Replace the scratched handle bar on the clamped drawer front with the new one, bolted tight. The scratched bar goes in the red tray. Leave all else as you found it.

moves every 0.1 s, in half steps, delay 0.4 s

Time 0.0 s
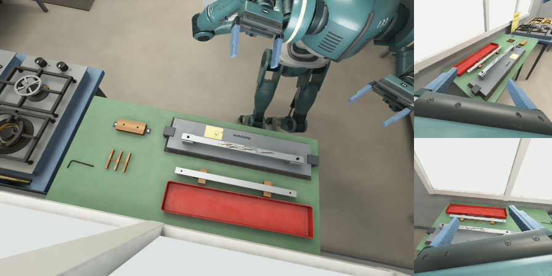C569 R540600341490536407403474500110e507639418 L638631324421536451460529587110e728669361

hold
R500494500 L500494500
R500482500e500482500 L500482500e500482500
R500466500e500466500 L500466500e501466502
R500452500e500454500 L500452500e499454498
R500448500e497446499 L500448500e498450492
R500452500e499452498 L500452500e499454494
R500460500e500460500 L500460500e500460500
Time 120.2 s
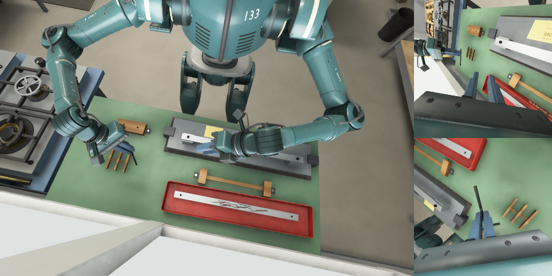C569 R454663300543590494419535452005e399623370 L506647295430571510570571490022e613625315

R609474506521532474500e523514466
R607474507521530474500e528516465
R595476507519526478500
R578482507517522482500
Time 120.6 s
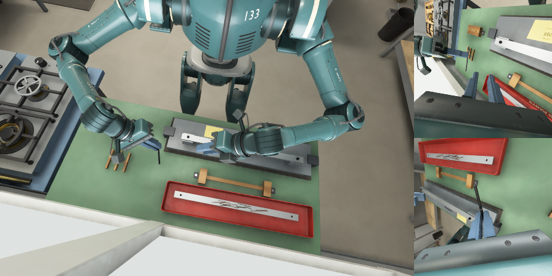C569 R477658302557582492419554479005e403628365 L506647295430571510570571490022e613625315

R544490502510514489500
hold
R500500500
hold
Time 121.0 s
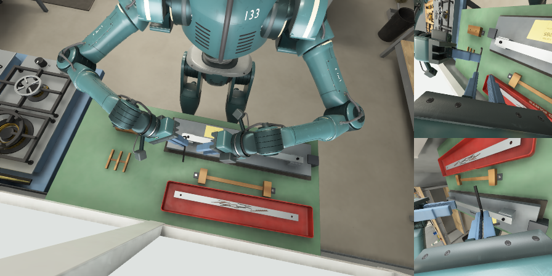C569 R499652304568573491427569505005e409631358 L506646295430571510570571490022e613625316

hold
L491508501
L481518500500502500500
L477524501502502499500
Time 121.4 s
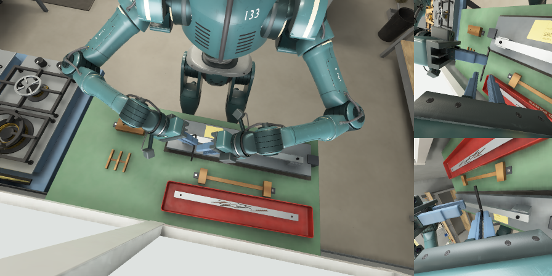C569 R503651304570571490430571510005e409632357 L506647295430571510570571490022e613625316

L477526501502502499500
L478522502
L481520503
L485516503
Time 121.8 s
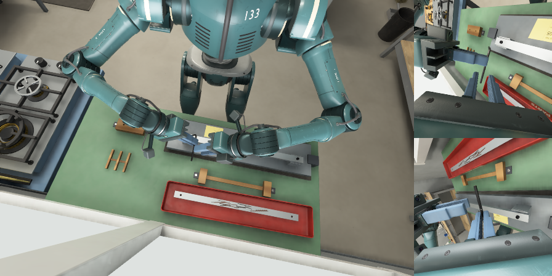C569 R503652304570571490430571510005e409632357 L503650295430571511570571490022e610627315

L489512502
L493506500
L497502499
hold
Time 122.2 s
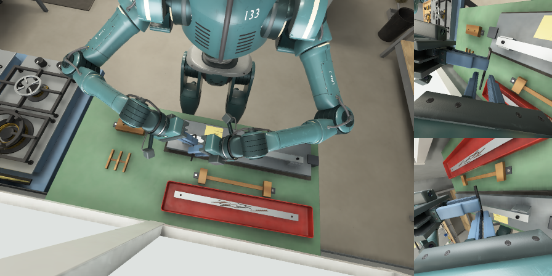C569 R503652304570571490430571510005e409632357 L499654295430571512570570490022e607629314

L500500500500500500478
hold
L500500500
hold
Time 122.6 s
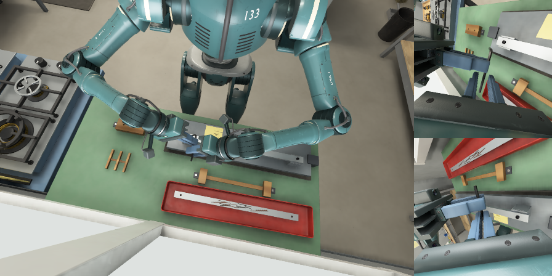C569 R503652304570571490430571510005e409632357 L498655295430571512570571490022e606629314

hold
hold
hold
hold
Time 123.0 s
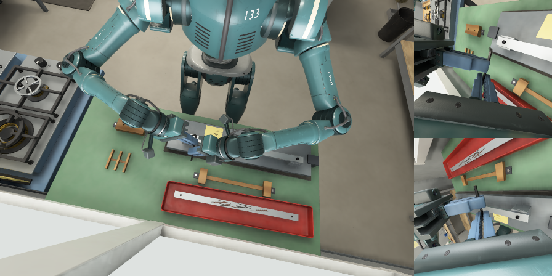C569 R503652304570571490430571510005e409632357 L498655296430571512570571489004e606629314

R500500500500500500517
hold
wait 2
R489488502
R469468503
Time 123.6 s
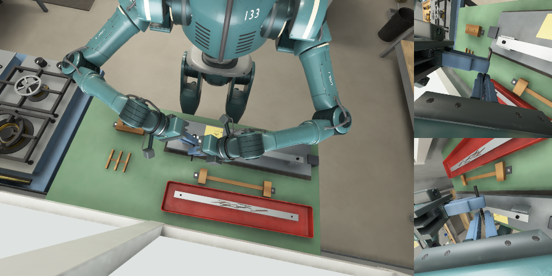C569 R503652304570571491430571510019e409632357 L498655295430571512570571490004e606629314

R442456506501500502500
R421458511500500504500
R405470512500500507500 L513500501513486494500
R395484511502500511500 L538502504535462484500
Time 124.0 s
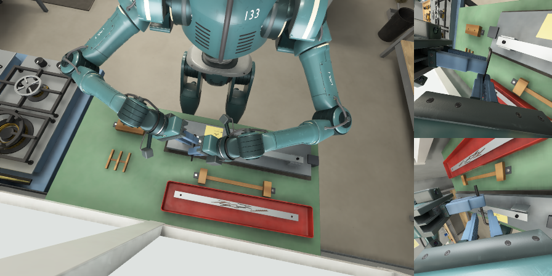C569 R500649304570571490430570510022e408630359 L498655295430571512570571490004e606629314

R391492511503500512500 L561504506551440476500
R389494512501498513500 L571506506561426472500
R389494512501500513500 L575508506564416470500
R389494512503500512500 L576508508563412471500
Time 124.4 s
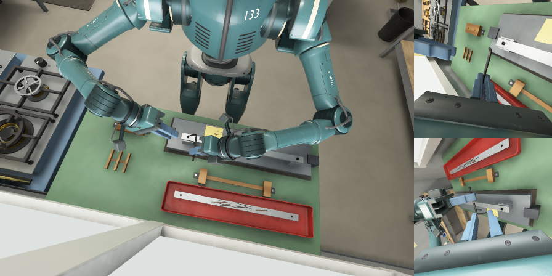C569 R480642306566575491426567511022e399623368 L502655296433573511574567507004e609628315

R395494511503500512500 L576506508560410471500
R409496511503500512500 L576506508555410471500
R436496508501500509500 L578506507553406471500
R471498502 L576506508549404473500
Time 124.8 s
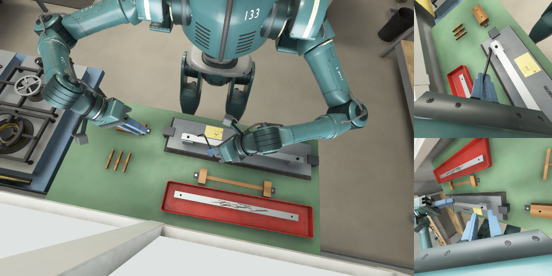C569 R456641309559581492420559511022e394616380 L518657297443582509559533573004e619624318

L576506508545402473500
L577506505540400474500
L577504505537398476500
L576504508534398475500e537476528
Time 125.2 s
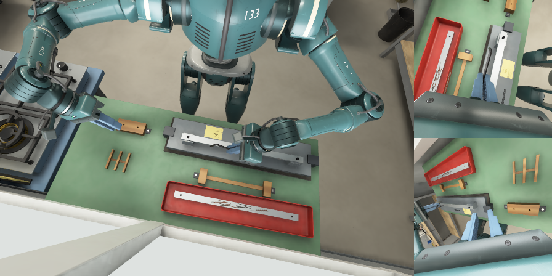C569 R442640310554584492417555512022e392612385 L534658299456590507498491600004e628620323

L576504508530398476500
L576504508525396476500
L578504507521392477500
L577504505518392476500
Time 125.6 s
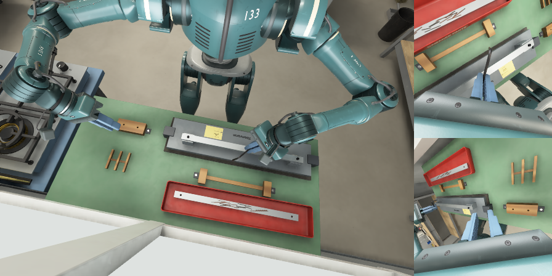C569 R442640310554584492417554512022e392612384 L551659300470595505429474565004e636616329

L577504505515392479500
L576504508510392479500
L571510506505400482500
L558520505502416484500
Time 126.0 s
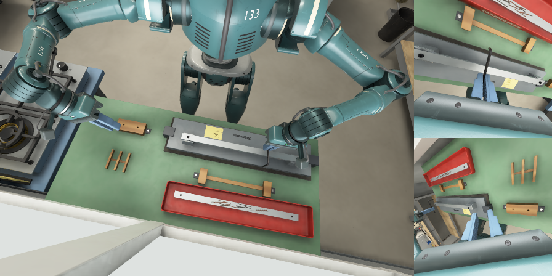C569 R442640310554584492417554512022e392612384 L568659301485599502402485490004e643612336

L540530503501444490500
L517536501501474494500
L504528500
L500514500
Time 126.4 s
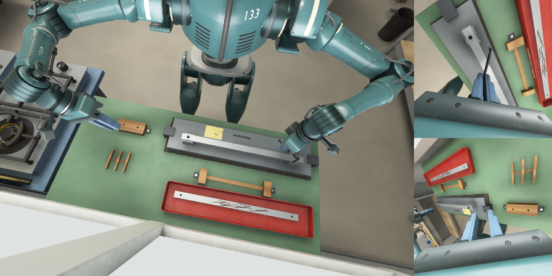C569 R442640310554584492417554512022e392612384 L583662303498600500432498426004e648610343

hold
hold
hold
hold
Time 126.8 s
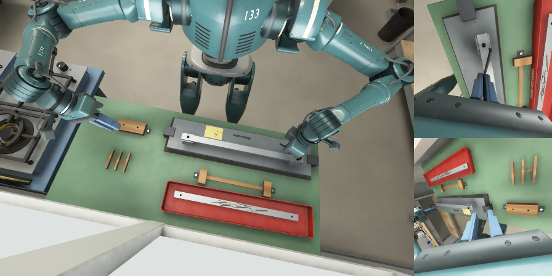C569 R442640310554584492417554512022e392612384 L586667303500600500441500419004e648611344

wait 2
L501500502
L505500504500498500500
L507502507501496502500
L507504507501496502500
L506504506500496500500
L505506504
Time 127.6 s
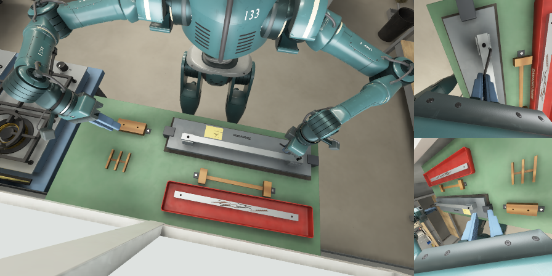C569 R442640310554584492417554512022e392612384 L586668303500600500442500419004e649611345

L504508502500500500500
L502506503500504500500
L503504505500508500500
L503504505500510500500
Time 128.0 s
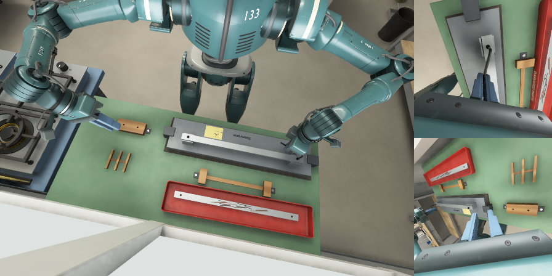C569 R442640310554584492417554512022e392612384 L587668305500600501444500417004e650611347

hold
L499502498500498500500
L498502497500492500500
L497502495500490500500
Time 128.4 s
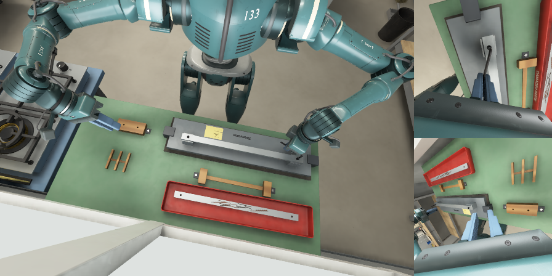C569 R442640310554584492417554512022e392612384 L588670306499600501440500420004e650611348

hold
L501502502500502500500
L502502503500508500500
L503504505500510500500
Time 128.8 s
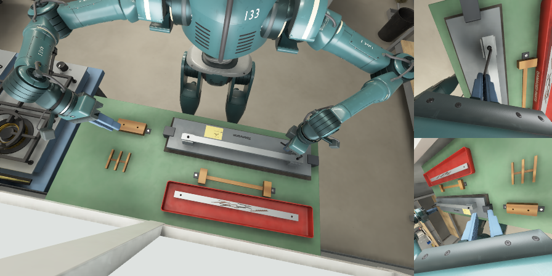C569 R442640310554584492417554512022e392612384 L588670305500600501443500418004e650611347

hold
L499502498500498500500
L498504497503494501500
L498504497503494501500
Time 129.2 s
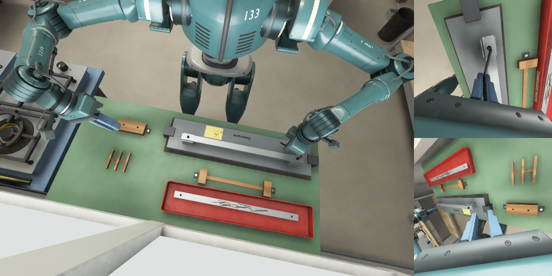C569 R442640310554584492417554512022e392612384 L588671306500600501440500420004e650611348

L499504498
L500500500500500500500
hold
hold
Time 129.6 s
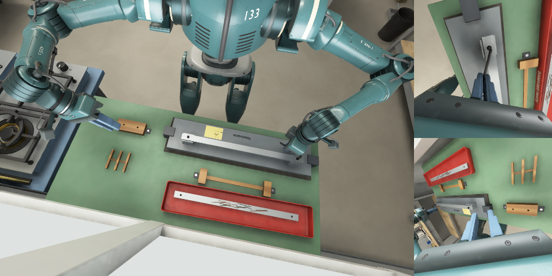C569 R442640310554584492417554512022e392612384 L588671305500600501442501419004e650611347

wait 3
L499502498500494500500
L498502497
L500502500500500500500
L502504503501508502500
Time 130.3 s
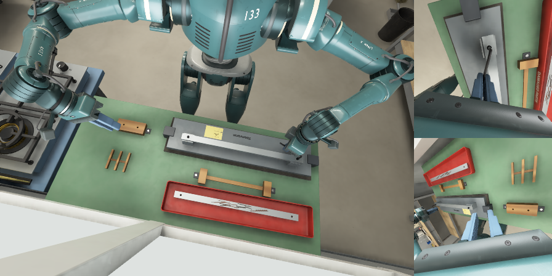C569 R442640310554584492417554512022e392612384 L588671305500600501442501419004e650611347

L507504507501518502500
L509502511500526500500
L512502511500532500500
L515502512500536500500
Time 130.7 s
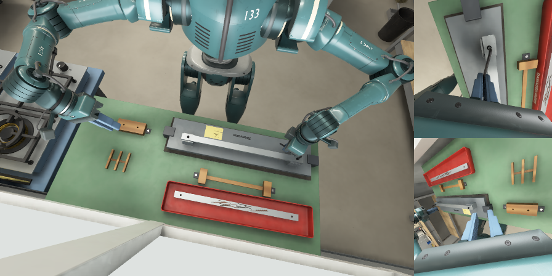C569 R442640310554584492417554512022e392612384 L588671305500600501442501419004e650611347

L517502511500536500500
L515502509499532498500
L510502505499520498500
hold
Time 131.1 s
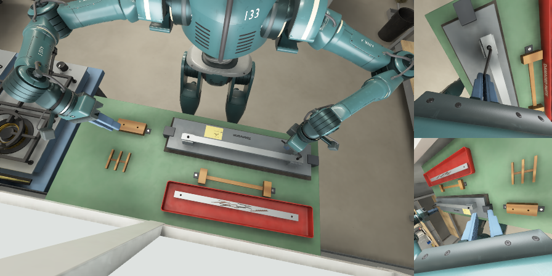C569 R442640310554584492417554512022e392612384 L590671308499600501425500433004e652610350

hold
L509502503501518497500
L519502507501536497500
L525502510499550498500
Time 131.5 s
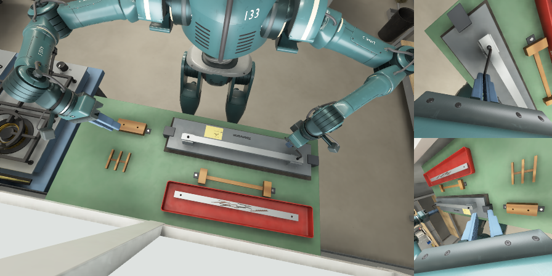C569 R442640310554584492417554512022e392612384 L592671309499600501416500445004e653609353

L532502508499560498500
L539502505499574498500
L546502501499584498500
L548502493499588498500
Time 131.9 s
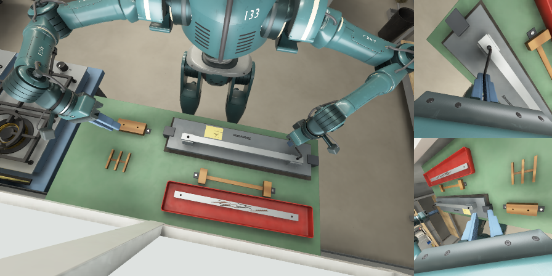C569 R442640310554584492417554512022e392612384 L594671311500600502407500464004e654607356

L548504486499588498500
L545504478498590497500
L543504470498590497500
L538502463498590497500
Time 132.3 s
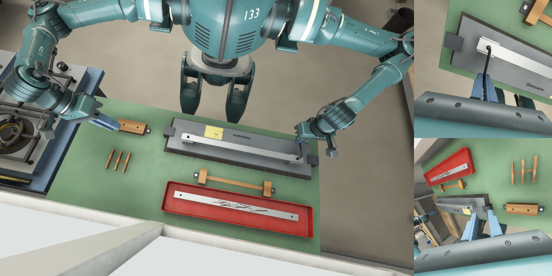C569 R442640310554584492417554512022e392612384 L603671312500600502402499520004e656604362

L532504458497590499500
L528504451497592499500
L520504446497592499500
L512504445496590498500
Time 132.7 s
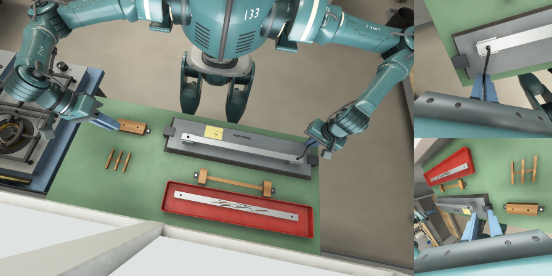C569 R442640310554584492417554512022e392612384 L611671307501600502433499574005e657603364

L505504442494590499500
L497504440496588500500e489510464
L488504441497586502500
L480504444495582503500
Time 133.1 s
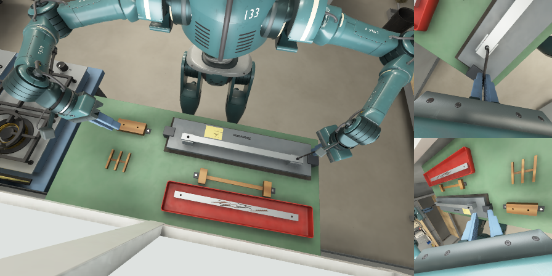C569 R442640311554584492417554512022e392612384 L615671300502600503490498599006e656605360

L474504448495578503500
L468504451495574503500
L465504456493570504500
L461504461493566504500
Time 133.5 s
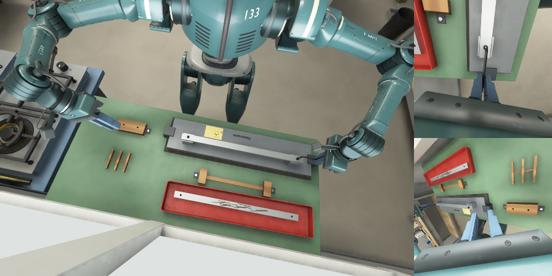C569 R442640311554584492417554512022e392612384 L615671291503600503547496588007e653607353

L456504464494564506500
L453504468496560505500
L451504472497556507500
L451504477495552508500
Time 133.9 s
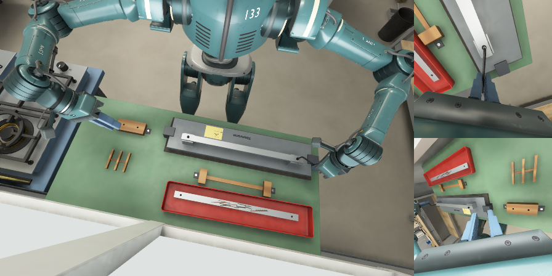C569 R442639311554584492417554512022e392612384 L611671286504600501582496557008e650610348

L452504481495546508500
L456504483497532507500
hold
L464504488497512509500
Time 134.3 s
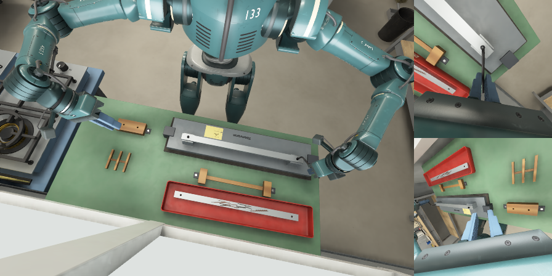C569 R443639310554584492417554512022e392612384 L608671283504600501597496525009e648611344

hold
hold
L476504489497488509500
L486504493495466508500
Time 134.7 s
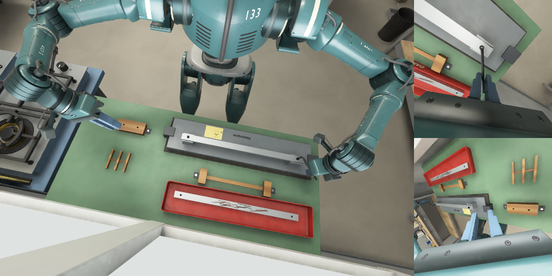C569 R443639311554584492417554512022e392612384 L607671283505600500599495515009e648611343

L495504496497458507500
L502504499498462504500
L504504502498472504500
L504504502499480503500
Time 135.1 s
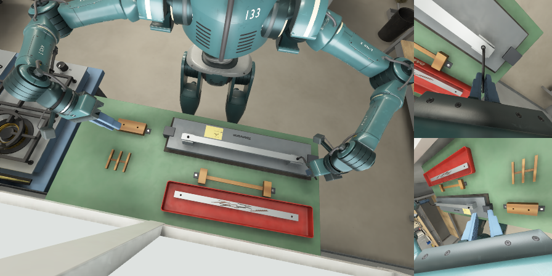C569 R442640310554584492417554512022e392612385 L607671283503600500596497528006e648611344

hold
L500502500498496501500
hold
hold
